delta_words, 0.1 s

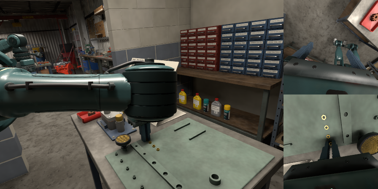R -22 363 543, 0 100 0, -84 0 -54, 9. L -586 163 815, 0 100 0, 82 0 -58, 110. Base. Camera 376, -3 33 94, 99 10 0

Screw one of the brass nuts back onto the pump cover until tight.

R left 8 up 22 away 7 ccw 7 close 9 L right 0 B500500500
